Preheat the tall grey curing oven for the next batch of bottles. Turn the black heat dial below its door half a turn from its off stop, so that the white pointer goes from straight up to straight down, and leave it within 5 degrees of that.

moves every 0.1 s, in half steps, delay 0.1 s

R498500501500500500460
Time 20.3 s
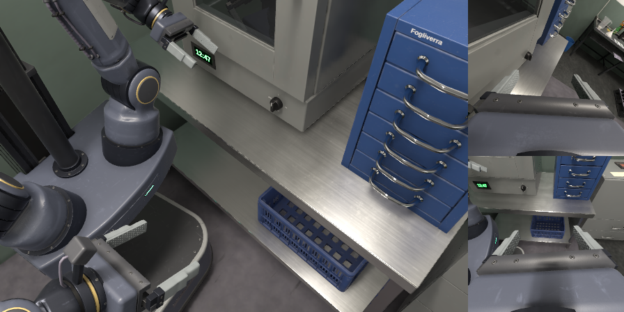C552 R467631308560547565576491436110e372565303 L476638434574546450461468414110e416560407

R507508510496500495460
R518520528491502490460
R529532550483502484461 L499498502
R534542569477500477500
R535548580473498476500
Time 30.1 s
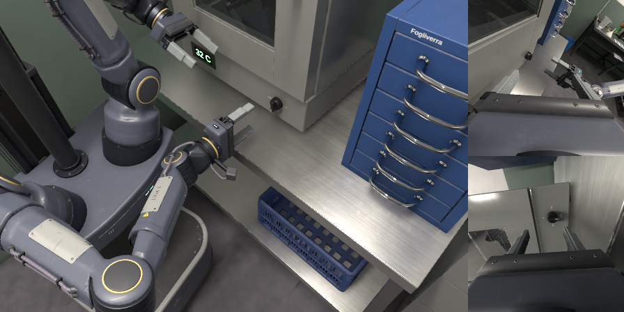C552 R503666409572502569497600500070e448643294 L476638434574546450461468414110e416560407

hold
hold
hold
hold
hold
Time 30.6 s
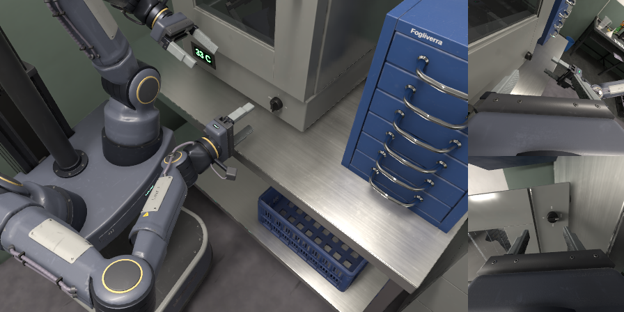C552 R503666409572502569497600500070e448643294 L476638434574546450461468414110e416560407

hold
hold
hold
hold
hold
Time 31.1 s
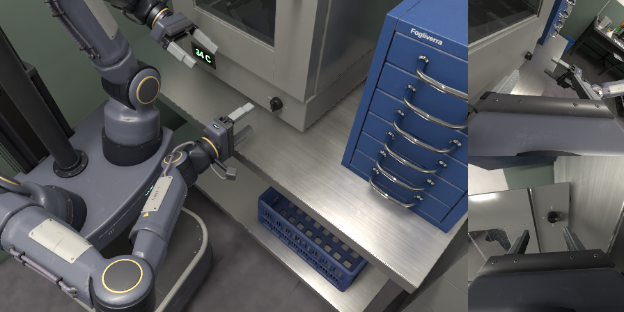C552 R503666409572502569497600500070e448643294 L476638434574546450461468414110e416560407

done
